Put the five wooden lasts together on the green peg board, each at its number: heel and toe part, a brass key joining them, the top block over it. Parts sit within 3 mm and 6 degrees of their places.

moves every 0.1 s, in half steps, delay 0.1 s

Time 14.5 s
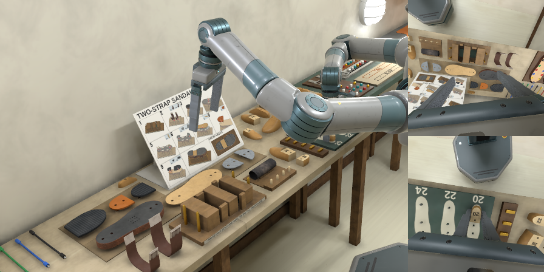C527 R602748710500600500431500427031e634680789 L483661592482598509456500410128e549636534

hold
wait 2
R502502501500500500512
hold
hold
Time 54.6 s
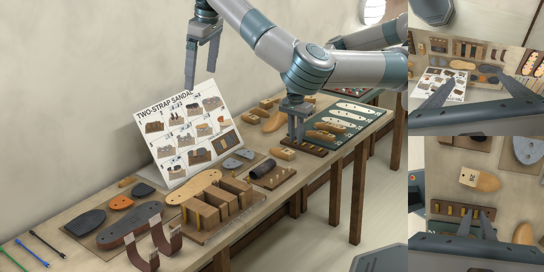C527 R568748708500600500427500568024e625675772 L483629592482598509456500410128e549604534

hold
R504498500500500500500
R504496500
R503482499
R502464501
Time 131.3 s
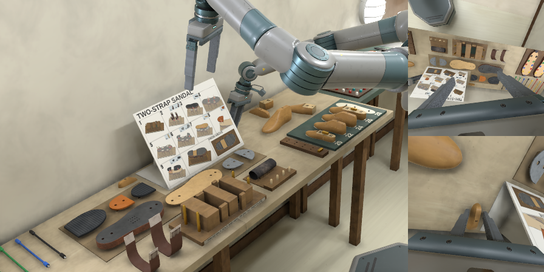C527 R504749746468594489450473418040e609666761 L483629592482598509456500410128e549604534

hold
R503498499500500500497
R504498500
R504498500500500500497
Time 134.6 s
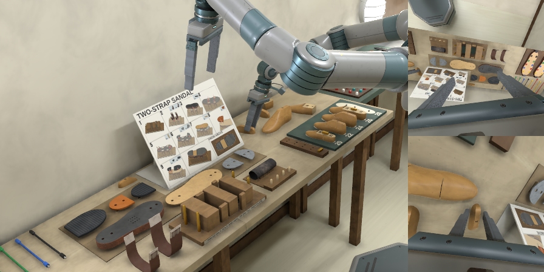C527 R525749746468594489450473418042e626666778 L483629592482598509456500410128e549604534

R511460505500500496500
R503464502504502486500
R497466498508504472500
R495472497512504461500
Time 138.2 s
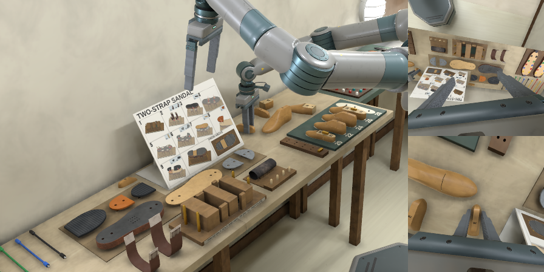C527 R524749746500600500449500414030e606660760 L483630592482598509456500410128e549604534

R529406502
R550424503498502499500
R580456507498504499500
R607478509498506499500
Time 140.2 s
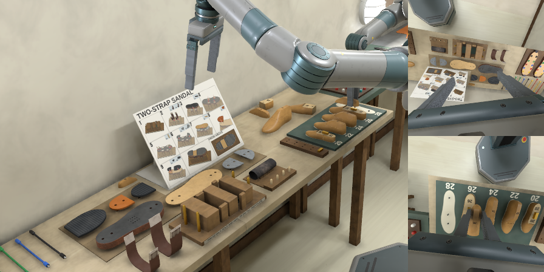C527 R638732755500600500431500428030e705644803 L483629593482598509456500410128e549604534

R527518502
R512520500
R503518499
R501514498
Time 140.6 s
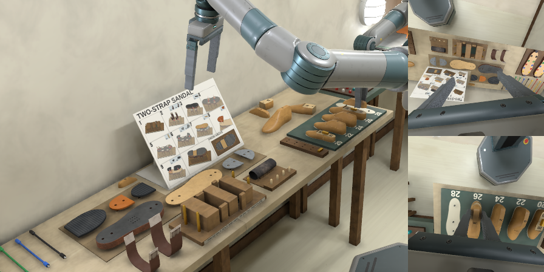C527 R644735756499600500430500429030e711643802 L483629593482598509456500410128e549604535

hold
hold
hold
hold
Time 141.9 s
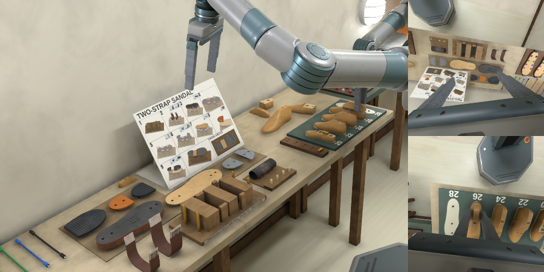C527 R643739755500600500429500429030e710645802 L483629593482598509456500410128e549604534

R504516498
R503516499
hold
hold
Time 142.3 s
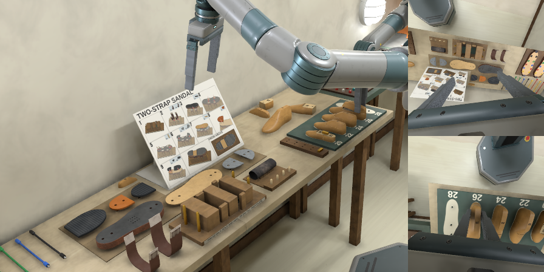C527 R644740755499600500429500430031e709645802 L483629592482598509456500410128e549604534

hold
R503504499500500500506
hold
hold
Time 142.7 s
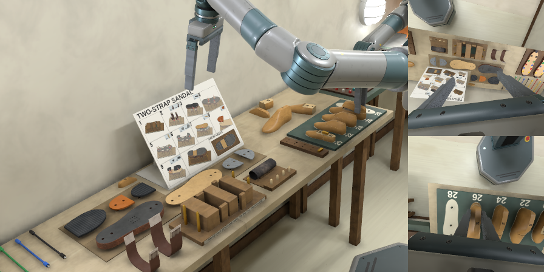C527 R644741755499600500429499430030e709646802 L483629592482598509456500410128e549604535

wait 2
R503492499
R502476501
R495456509
R487444520
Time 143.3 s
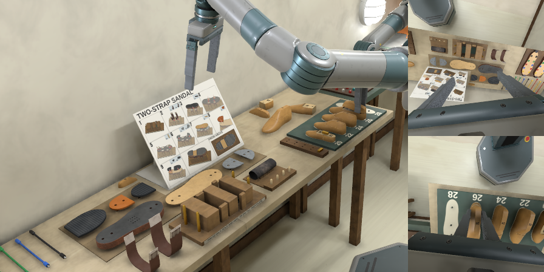C527 R644739755499600500429500430030e710645802 L483629593482598509456500410128e549604535

R473454540
R457470563
R437488591e474488505
R423496614
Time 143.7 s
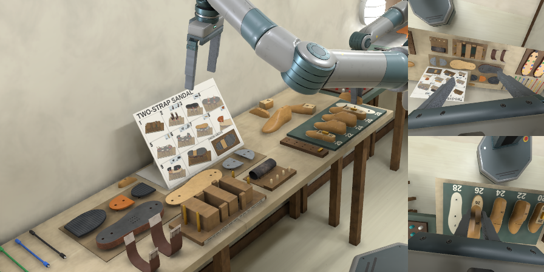C527 R639732761499600500429499430030e711642802 L483629592482598509456500410128e549604534

R411498633
R408498638
R413504630
R423516614
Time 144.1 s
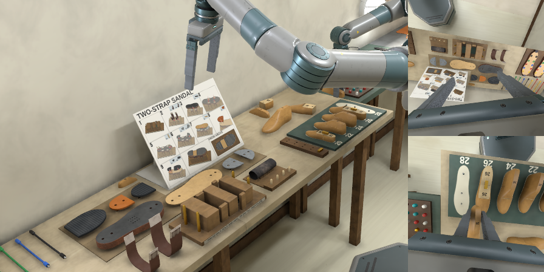C527 R624731783500600499429499430030e704641804 L483629593482598509456500410128e549604534

R439538592
R456562567
R475580541
R487584520e460532496
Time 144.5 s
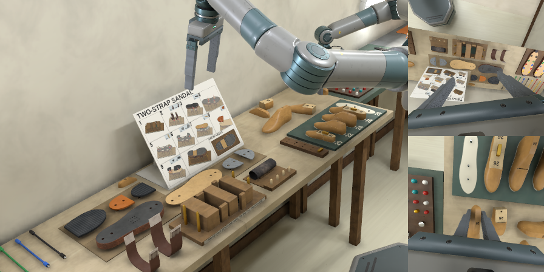C527 R612737801500600499429499430030e694644804 L483629593482598509456500410128e549604534

R499570506e472524497
R500548500
R504524498
hold
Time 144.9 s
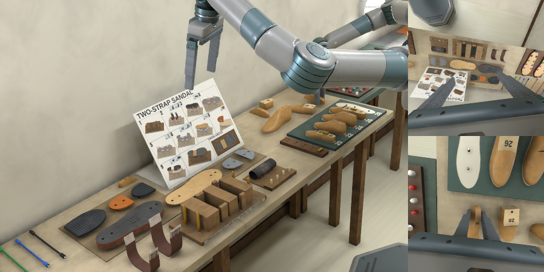C527 R610750803500600500429500430030e689648804 L483629593482598509456500410128e549604534

hold
hold
R501498498500500500513
hold
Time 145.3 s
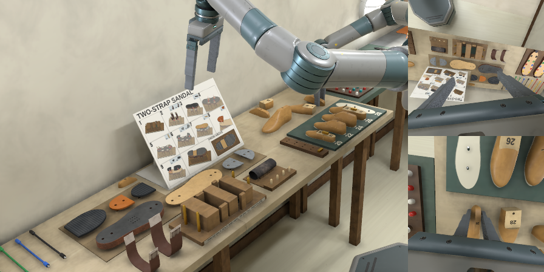C527 R610751803499600500429499430030e689649804 L483629593482598509456500410128e549604534

hold
hold
hold
hold
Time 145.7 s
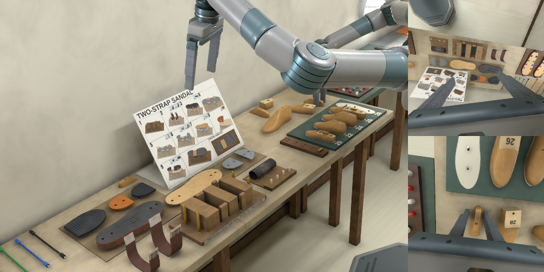C527 R610751803499600500429500430043e689649804 L483629593482598509456500410128e549604534

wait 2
R497500498500502500500
R493500496
R493500496501502498500
R497500498501502498496
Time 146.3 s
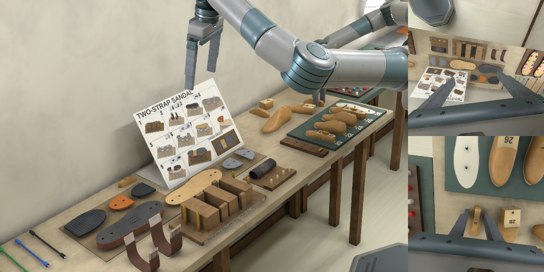C527 R610751803500600500428500430043e688649804 L483629593482598509456500410128e549604534

hold
hold
R503498499499500502496
hold
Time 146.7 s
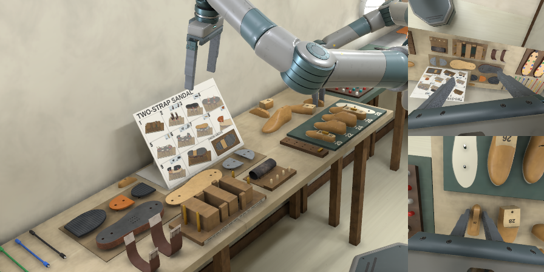C527 R609752803500600500428500431035e687650804 L483629593482598509456500410128e549604534

R503498499500500500496
R501498498
R501498498500500500496
hold
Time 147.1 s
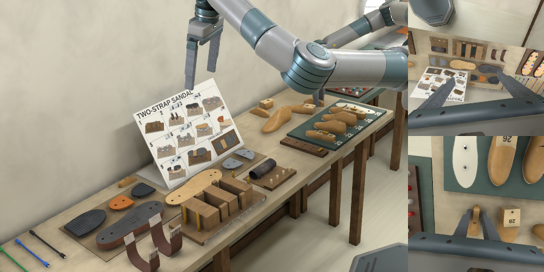C527 R609751803500600500428500431031e687650804 L483629593482598509456500410128e549604534

R501498498500500500496
R501496498
R504482498
R507464493
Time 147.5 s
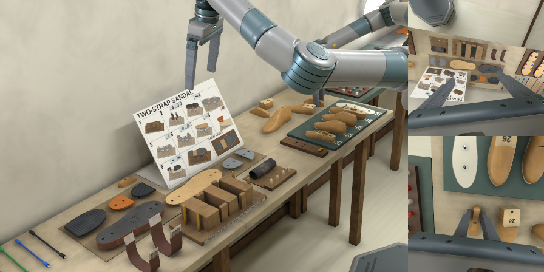C527 R609751803500600500428500431030e687650804 L483629593482598509456500410128e549604534

R518434478
R530414460
R550420434500498500500
R564440411
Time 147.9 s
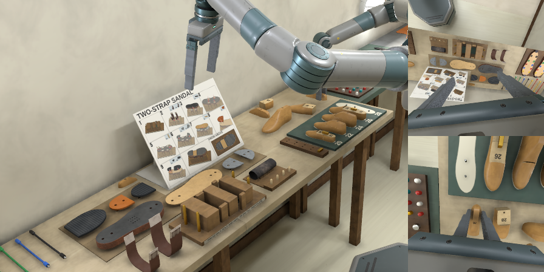C527 R612740798500600500428500431030e692646804 L483629593482598509456500410128e549604534

R584468387
R594486370498498499500
R601496363
R596500367
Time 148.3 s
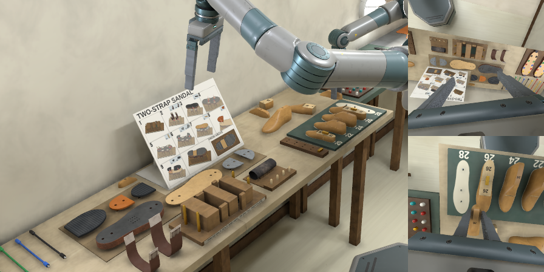C527 R627734779500600501429500430030e703642804 L483629593482598509456500410128e549604534

R586500384
R569500406498498499500e515502498
R550504434e503500499
R532506456
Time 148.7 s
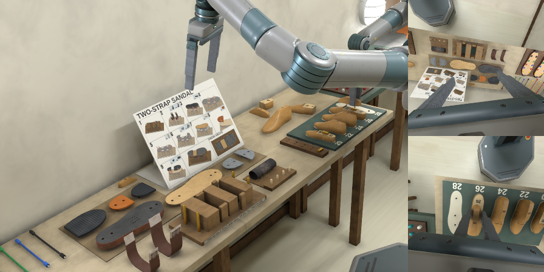C527 R641734759500600501429500429030e710643803 L483629593482598509456500410128e549604534

R517510476
R509512489
R504510498498500499500
hold
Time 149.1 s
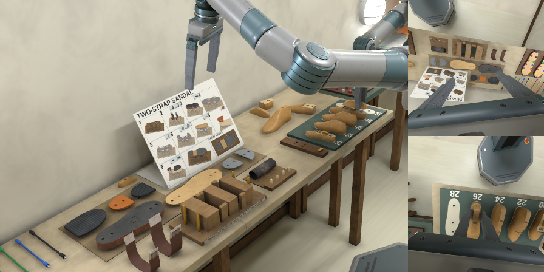C527 R644736755500600500430500429030e710643803 L483629593482598509456500410128e549604534

hold
R501500498
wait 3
R503504499
R503508499500502500500
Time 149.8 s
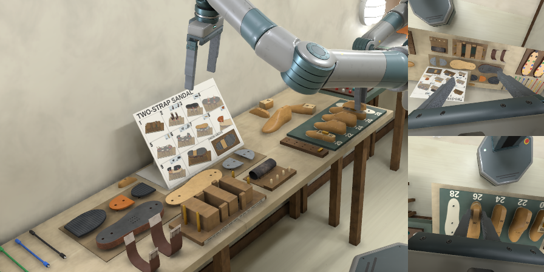C527 R644737755500600500430500429030e709644803 L483629593482598509456500410128e549604534

R503514499
R504518498
R504516498
R501514498
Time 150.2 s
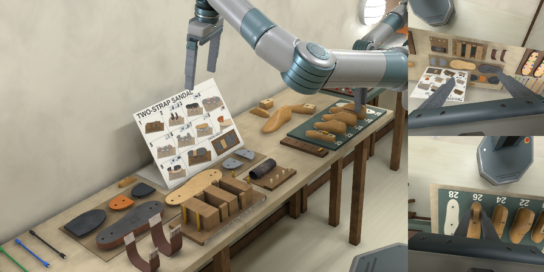C527 R644740755501600500429500430030e709644803 L483629593482598509456500410128e549604534

hold
hold
hold
R500500500502500501512
hold
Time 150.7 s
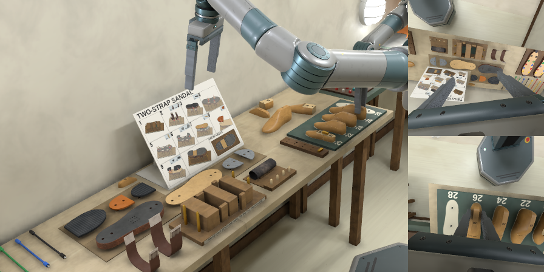C527 R644741755501600500429500430030e708645802 L483629593482598509456500410128e549604534

R502500501
hold
R503496499
R503482499
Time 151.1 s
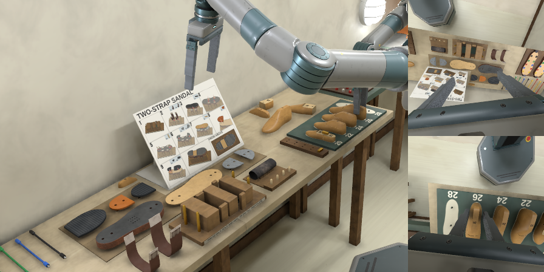C527 R644741755500600500429500430042e708645803 L483629593482598509456500410128e549604534

R500464500
R492434505
R479414511
R456418525500502500500
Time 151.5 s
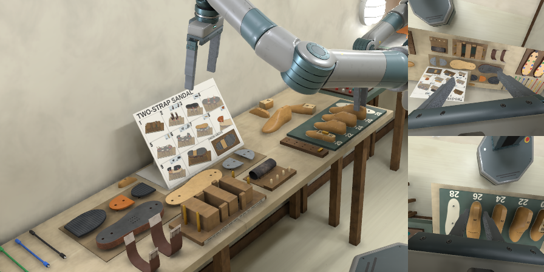C527 R643736756500600500429500430042e709643803 L483629593482598509456500410128e549604534

R433438536498504499509
R404466553498504499500
R379486567500504500510e413502512
R360496578500506500500e398508510
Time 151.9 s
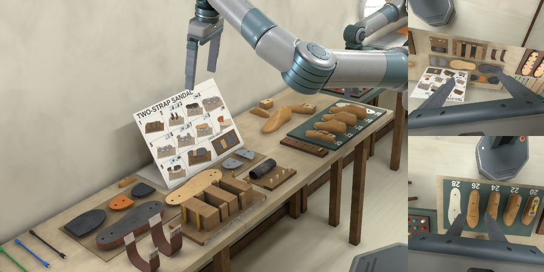C527 R633724761500600500428500431051e705641804 L483629592482598509456500410128e549604534

R350498584502508501510e386506505
R346498586502508501500e381508499
R343498587502510501504e373508492
R342500588502510501500e368512485
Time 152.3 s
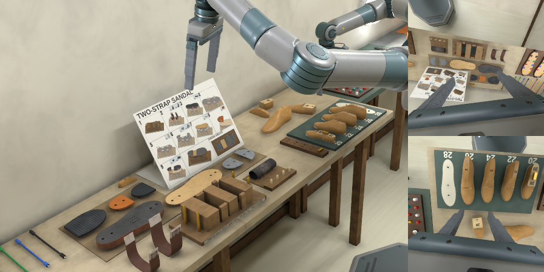C527 R607724776501600499425500434071e685642805 L483629593482598509456500410128e549604534

R342500588502510504500e364510477
R344502589502508504500
R348506587503506502500
R362522579503506502500
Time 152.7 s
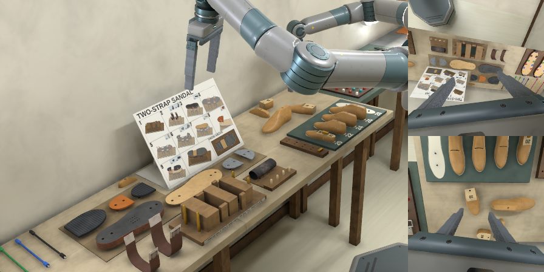C527 R579724791501600499421500438075e662643801 L483629593482598509456500410128e549604534

R380540569
R407560556503504502500
R432568542
R460560527503502502500
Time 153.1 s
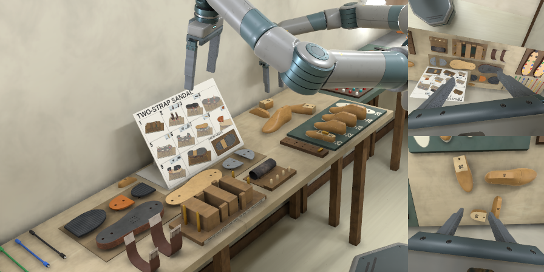C527 R556729803501600498420500440075e639647792 L483629593482598509456500410128e549604534

R480544513
R494524506
hold
R503502502
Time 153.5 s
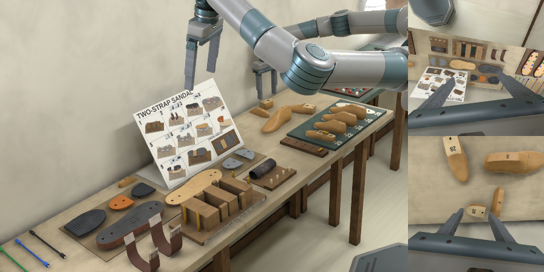C527 R550738807500600499419500441075e631652786 L483629592482598509456500410128e549604534

hold
hold
hold
hold
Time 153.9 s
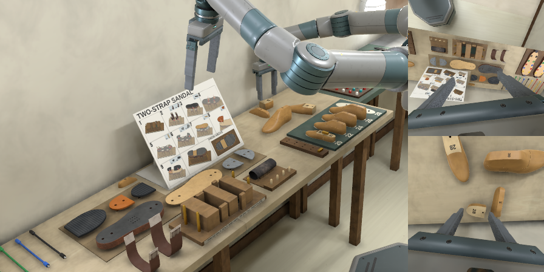C527 R550739807500600500419500441075e631652786 L483629592482598509456500410128e549604534

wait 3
R504520500
R504544500500502500500
R506562499
R503562499
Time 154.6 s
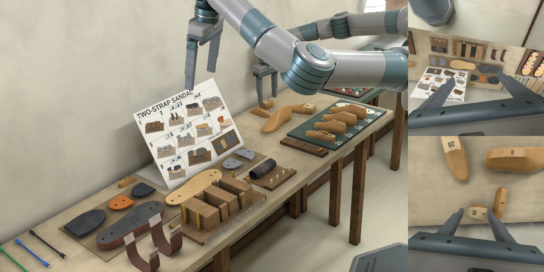C527 R551743807500600500419500442075e631654785 L483629592482598509456500410128e549604534

R503544499
R503524499
hold
R503500499502500501460
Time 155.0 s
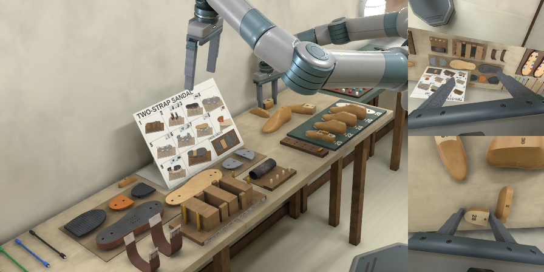C527 R550751807500600500419500442075e629659782 L483629593482598509456500410128e549604534

R503498499500500500460
R503498499500500500460
R503498499500500500490
R506496499500500500490
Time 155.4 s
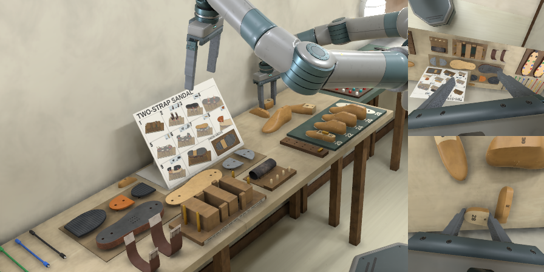C527 R550751807500600500419500442062e629659782 L483629592482598509456500410128e549604534

R514482497500504500490
R526464492500508500500
R547430484499514502500
R570406477499520502500
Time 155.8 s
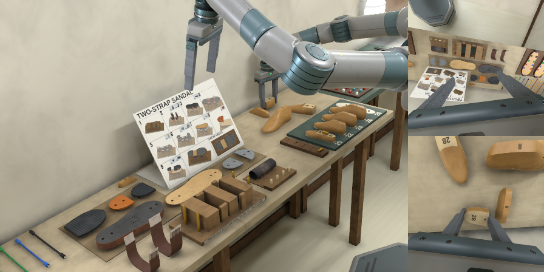C527 R553748806500600501417501444062e632658785 L483630593482598509456500410128e549604534

R600402468500528500500
R622414458498536499500
R646442449497546498500
R661468444496556500500
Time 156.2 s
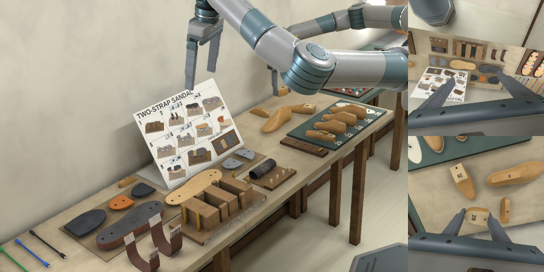C527 R570732801499600501408500460062e651649797 L483629592482598509456500410128e549604534

R672488442497566498500e649484533
R676496439497574498500e652480523
R677498438497578498500
R677500438498580499500
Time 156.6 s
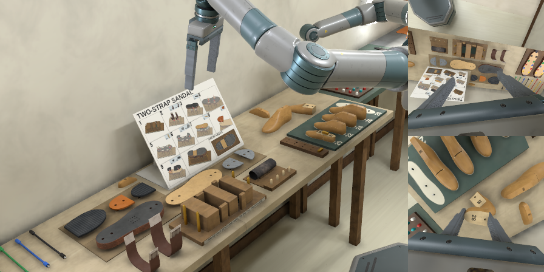C527 R599729791499600501400499499062e679645804 L483629593482598509456500410128e549604534

R676500439498576499500
R673500440498570499500
R668500441497562498500
R658500445497554498500
